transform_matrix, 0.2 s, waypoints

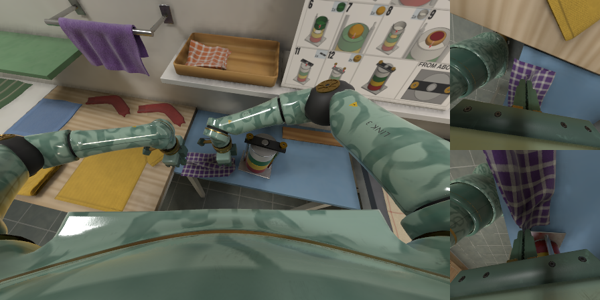R 365 -20 76, -11 -19 -98, 99 -6 -10, 2. L 370 175 79, 0 -11 -99, 100 -8 1, 2. Base. Camera 105 0 662, 48 0 -88, -1 -100 0
right matrix: 0.036 0.994 -0.106 0.365 0.979 -0.056 -0.194 -0.020 -0.199 -0.096 -0.975 0.076; gripper: 0.002
left matrix: 0.076 0.997 -0.002 0.370 0.991 -0.076 -0.106 0.175 -0.106 0.006 -0.994 0.079; gripper: 0.002
base: 0.000 0.000 0.000

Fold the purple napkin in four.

right matrix: 0.061 0.998 -0.031 0.375 0.977 -0.066 -0.203 -0.021 -0.205 -0.018 -0.979 0.089; gripper: 0.000
left matrix: 0.077 0.997 0.009 0.380 0.990 -0.076 -0.115 0.174 -0.114 0.018 -0.993 0.088; gripper: 0.000
